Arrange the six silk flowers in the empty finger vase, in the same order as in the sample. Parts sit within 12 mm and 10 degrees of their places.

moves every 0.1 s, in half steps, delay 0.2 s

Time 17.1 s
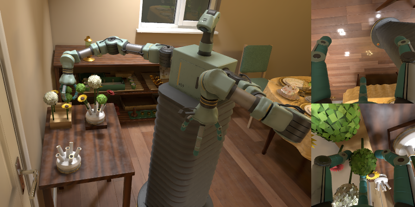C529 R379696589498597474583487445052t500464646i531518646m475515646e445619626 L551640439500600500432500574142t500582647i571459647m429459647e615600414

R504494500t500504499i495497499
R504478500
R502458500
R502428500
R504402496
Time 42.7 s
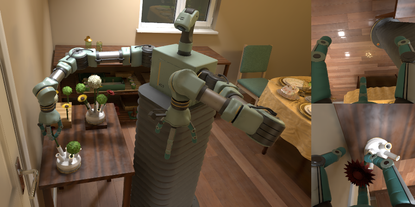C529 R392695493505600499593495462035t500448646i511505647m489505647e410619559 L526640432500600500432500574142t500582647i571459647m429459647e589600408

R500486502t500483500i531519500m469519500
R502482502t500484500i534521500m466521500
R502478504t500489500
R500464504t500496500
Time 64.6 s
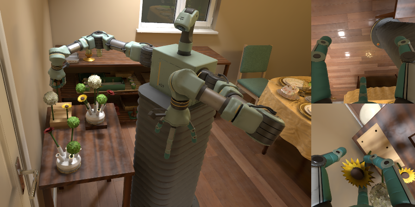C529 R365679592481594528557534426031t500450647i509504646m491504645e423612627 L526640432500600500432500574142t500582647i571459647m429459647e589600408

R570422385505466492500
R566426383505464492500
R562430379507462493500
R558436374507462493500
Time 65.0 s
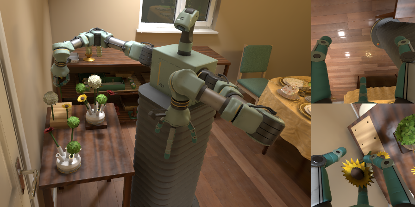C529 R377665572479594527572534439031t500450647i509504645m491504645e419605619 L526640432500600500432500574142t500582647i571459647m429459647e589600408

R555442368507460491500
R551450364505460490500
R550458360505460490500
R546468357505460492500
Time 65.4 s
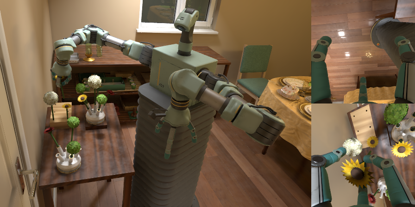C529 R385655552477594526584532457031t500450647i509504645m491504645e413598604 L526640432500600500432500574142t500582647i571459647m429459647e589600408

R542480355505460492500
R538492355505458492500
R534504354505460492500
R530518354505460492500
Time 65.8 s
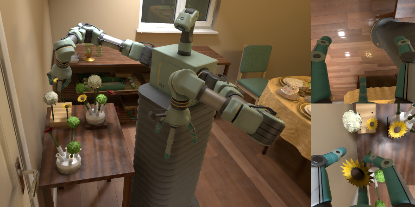C529 R391651530476594524593529477031t500450647i509504645m491504645e410593584 L526640432500600500432500574142t500582647i571459647m429459647e589600408

R526530356505462492500
R524544357505462492500
R521554361505464492500
R519564365505464492500
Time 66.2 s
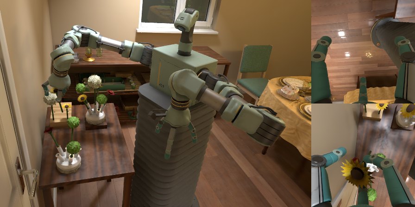C529 R395653510476595522597526496031t500450647i509504645m491504645e411593568 L526640432500600500432500574142t500582647i571459647m429459647e589600408

R517572371502466494500
R514578377502470494500
R513580389502474496500
R512578403502478496500
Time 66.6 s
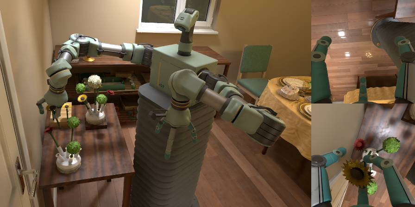C529 R398662488476595520597521515031t500450647i509504645m491504645e414599546 L526640432500600500432500574142t500582647i571459647m429459647e589600408

R510568427500482498500
R506556448500486498500
R504536472
hold
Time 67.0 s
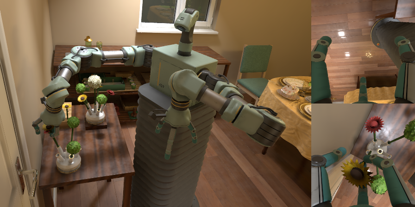C529 R399675471476595519594518528031t500450647i509504645m491504645e421608530 L526640432500600500432500574142t500582647i571459647m429459647e589600408

hold
hold
R500498502498500500500
hold
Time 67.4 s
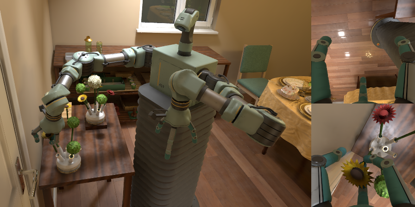C529 R400680467476595518593518531031t500450647i509504645m491504645e424611526 L526640432500600500432500574142t500582647i571459647m429459647e589600408

hold
R497506508
R495516510
R495524514500500498500
R497530514502502494500
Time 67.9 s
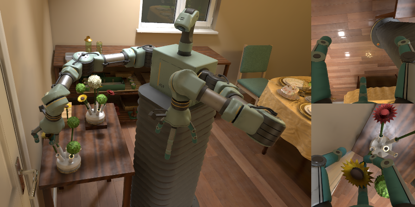C529 R400680467476595517593518531031t500450647i509504645m491504645e423611526 L526640432500600500432500574142t500582647i571459647m429459647e589600408

R495536514503502488500
R495542514505504484500
R495546514505504482500
R497548514505504482500
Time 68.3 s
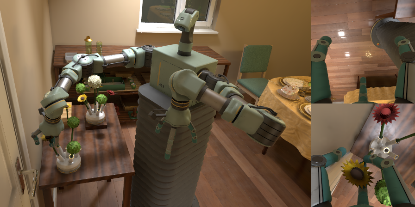C529 R399685468479596518594515531031t500450647i509504645m491504645e423614526 L526640432500600500432500574142t500582647i571459647m429459647e589600408

R499544514503504486500
R503536514503504490500
R501522512
hold
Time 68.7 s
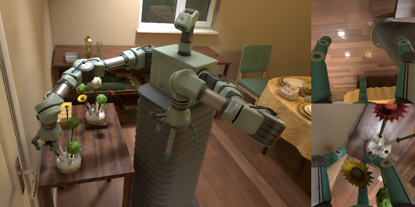C529 R398692470488597522596505529031t500450647i509504645m491504645e425620524 L526640432500600500432500574142t500582647i571459647m429459647e589600408

R502502506
hold
hold
hold
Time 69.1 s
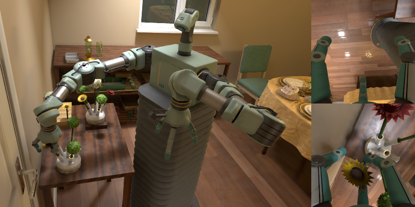C529 R398695471490597523596503528031t500450647i509504645m491504645e426622523 L526640432500600500432500574142t500582647i571459647m429459647e589600408

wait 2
R502498506
R499498508
hold
R499498508
hold
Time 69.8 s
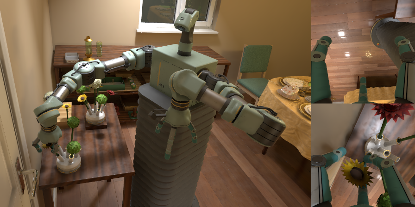C529 R398696471490597523596503528031t500450647i509504645m491504645e425622524 L526640432500600500432500574142t500582647i571459647m429459647e589600408

hold
hold
R502496504i499501501m500501501
R502494504i500500501m500500501
R502492502t500499500i501500500m499500500
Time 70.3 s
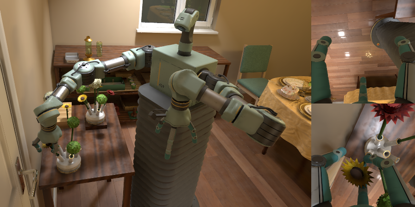C529 R398696471490597523596503528031t500450647i509504645m491504645e425622524 L526640432500600500432500574142t500582647i571459647m429459647e589600408

R502490502t500497500i501501499m499501499
R502490502t500496500i502502499m498502499
R504490502t500494500i506504499m494504499
R504488502t500487500i521513501m479513501
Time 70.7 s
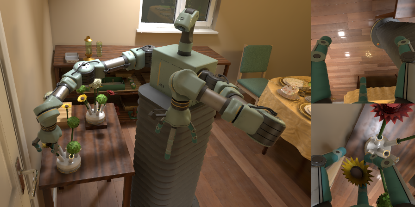C529 R398695471490597523596503528034t500449647i511504646m489505646e425622524 L526640432500600500432500574142t500582647i571459647m429459647e589600408

R504488502t500481500i534520501m466520501
R502484502t500485500i532519501m468519501
R502478500t500491499
R504466498t500500499m490506499
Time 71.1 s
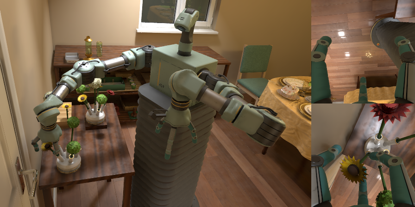C529 R399694471490597523596503528082t500432647i535519647m466519647e425621524 L526640432500600500432500574142t500582647i571459647m429459647e589600408

R506454495t500504499i503503499
R509442491t500506500
R507434493t500507500
R503438508498502500500t500507500
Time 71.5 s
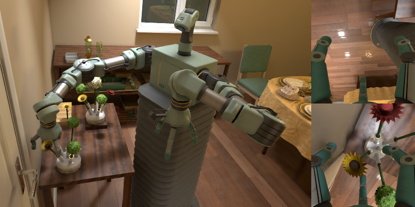C529 R399690470490597523596503528106t500430646i549528647m451528647e425618524 L526640432500600500432500574142t500582647i571459647m429459647e589600408

R500446530498506500500t500507500
R493454562496512500500t500507500
R485456589494518500500
R479458613492524499500
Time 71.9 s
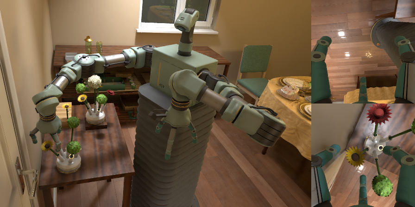C529 R399681470490597522596503527101t500438646i549528646m451528646e424612525 L526640432500600500432500574142t500582647i571459647m429459647e589600408

R473458628492528499500
R471462634492532499500
R469464638490536499500
R465466638490538499500e466502640
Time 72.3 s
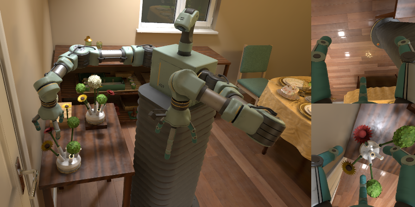C529 R396674485493598519599504516098t500443646i549528646m451528646e415607542 L526640432500600500432500574142t500582647i571459647m429459647e589600408

R461470637488540499500e476506643
R455476637488540499500
R451482636488540499500
R447486634490540499500
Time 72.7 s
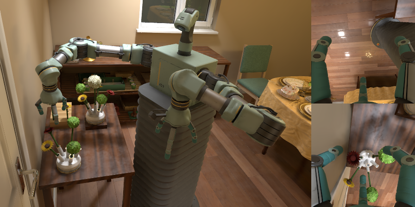C529 R390669508497599514600504493098t500443646i549528646m451528646e408606572 L526640432500600500432500574142t500582647i571459647m429459647e589600408

R443488632490540499500
R441492632490540501500
R439494631490538501500
R441496632490536501500
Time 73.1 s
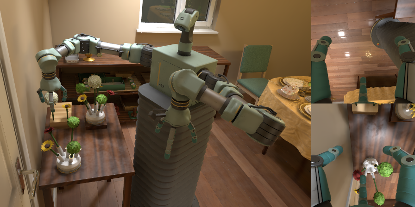C529 R383667526499600509597503474098t500443646i549528646m451528646e409607587 L526640432500600500432500574142t500582647i571459647m429459647e589600408

R441498628490534499500
R444502620492530499500
R451504606494524500500
R461508585496518502500
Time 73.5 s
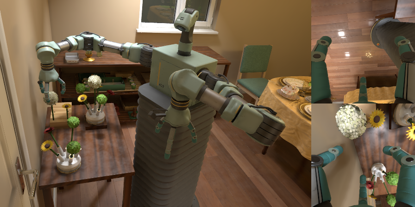C529 R373667546500600503590501455098t500443646i549528646m451528646e412609604 L526640432500600500432500574142t500582647i571459647m429459647e589600408

R471510564496512502500
R483508539498508502500
hold
hold
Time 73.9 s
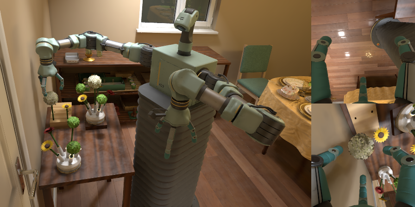C529 R366668562500600500584499445098t500443646i549528646m451528646e415610613 L526640432500600500432500574142t500582647i571459647m429459647e589600408

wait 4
R504496498
R504496496
hold
hold
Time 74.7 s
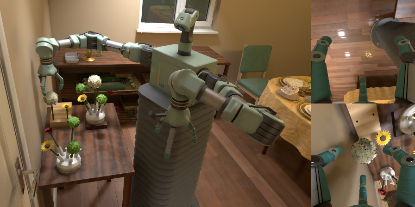C529 R365669563500600500583500444098t500443646i549528646m451528646e415611613 L526640432500600500432500574142t500582647i571459647m429459647e589600408

hold
hold
R506516498t500502500i497498500m503499500
R508538497t500503500i495497500m505498500
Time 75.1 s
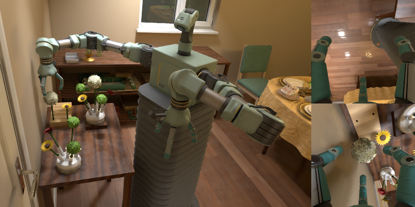C529 R365669563500600500583500444098t500443646i549528646m451528646e415611613 L526640432500600500432500574142t500582647i571459647m429459647e589600408

R508560499t500504500
R506572498t500503500i495497500m505497500
R504570500t500503500i496497500m504497500
R504560500t500503500i496497500m504497500
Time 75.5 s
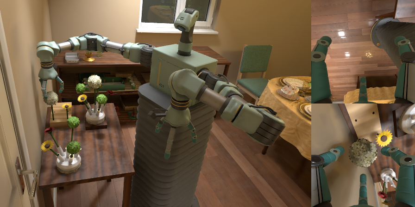C529 R366677562500600500583500444088t500446646i544526646m455526646e415614613 L526640432500600500432500574142t500582647i571459647m429459647e589600408

R504538500t500505500i496497500m504497500
Rt500505500i496498500m504498500
Rt500505500i496498500m504498500
Rt500505500i496498500m504498500
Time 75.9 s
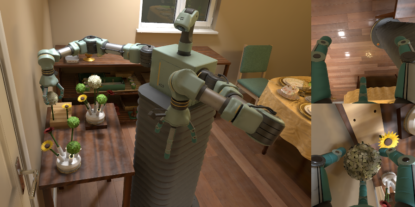C529 R366684562500600500583500444079t500450646i540523646m459523646e415616613 L526640432500600500432500574142t500582647i571459647m429459647e589600408

R502498500t500505500i496498500m504498500
Rt500501500i499500500m501500500
Rt500503500i495497499m505497499
Rt500504500i494496499m506496499
Rm507496499
Rt500505499
Rm506497499
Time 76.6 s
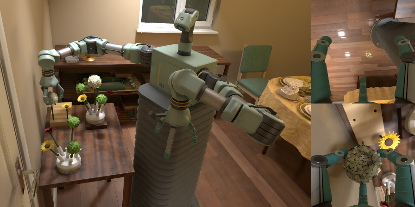C529 R366685562500600500583500444071t500455647i537521646m463521646e415617612 L526640432500600500432500574142t500582647i571459647m429459647e589600408

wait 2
R504478500
R504458500
R502434500
R504420500
R507422493500498500500
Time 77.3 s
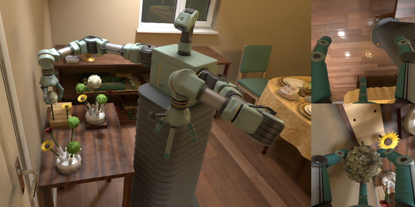C529 R366683562500600500583500444071t500455646i537521646m463521646e415616613 L526640432500600500432500574142t500582647i571459647m429459647e589600408

R512432481500494500500
R524444454500486500500
R536450427500478500500
R548454402500468500500
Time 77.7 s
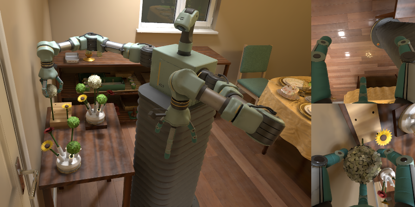C529 R366672561500600500583500445071t500455646i537521646m463521646e415612613 L526640432500600500432500574142t500582647i571459647m429459647e589600408

R558456386500460500500e478472430
R562458379500454500500
R566460379500450500500
R568462383500448500500
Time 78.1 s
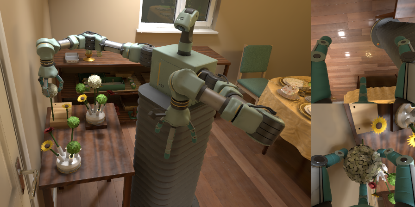C529 R372665548500600500591500457071t500455646i537521646m463521646e413609606 L526640432500600500432500574142t500582647i571459647m429459647e589600408

R570466385500448500500
R569468389498448500500
R573470392498450500500
R575472392498450500500
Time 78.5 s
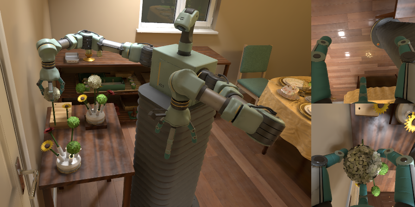C529 R382659529500600500599500484071t500455646i537521646m463521646e410605594 L526640432500600500432500574142t500582647i571459647m429459647e589600408

R579474390500450500500
R584476386500450500500
R584478384500450500500
R581482390500456500500
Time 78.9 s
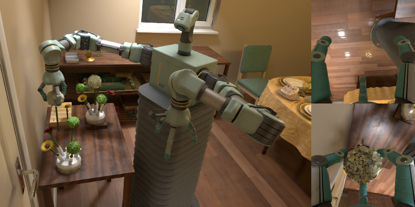C529 R393655512500600500599500511071t500455646i537521646m463521646e409602581 L526640432500600500432500574142t500582647i571459647m429459647e589600408

R574488400498462500500
R561496421498472500500
R547502442498480500500
R529504466
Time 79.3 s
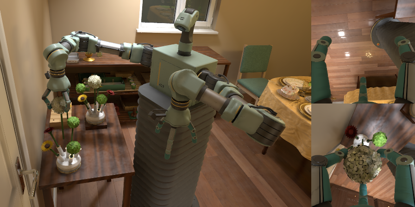C529 R406652492500600500593500537071t500455646i537521646m463521646e410598562 L526640432500600500432500574142t500582647i571459647m429459647e589600408

hold
hold
hold
R502498502i494498499m505496499
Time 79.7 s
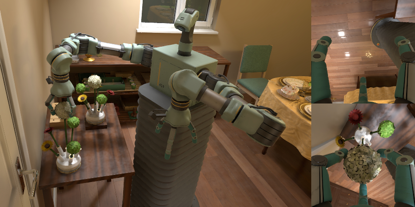C529 R411653486500600500590500543071t500455646i537521646m463521646e411599557 L526640432500600500432500574142t500582647i571459647m429459647e589600408

hold
hold
hold
R500498504
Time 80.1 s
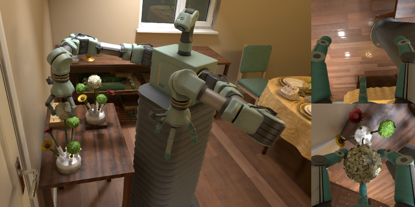C529 R411653486500600499590500543071t500455646i537522646m463521646e411599557 L526640432500600500432500574142t500582647i571459647m429459647e589600408

hold
R500498506
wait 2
Ri495496499m506497499
hold
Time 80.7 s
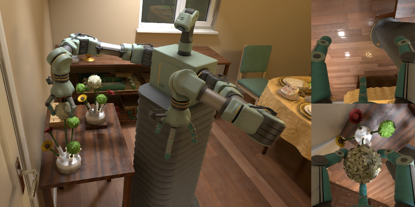C529 R411653486500600499590500543071t500455646i536522646m463521646e411599557 L526640432500600500432500574142t500582647i571459647m429459647e589600408

hold
R502502504
R502508504
R502516504
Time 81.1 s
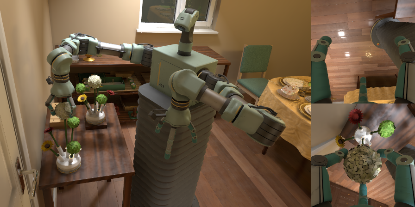C529 R411653486500600499590500543071t500455646i537521646m463521646e411599557 L526640432500600500432500574142t500582647i571459647m429459647e589600408

R502524504
R502534502
R502542502
R502548502
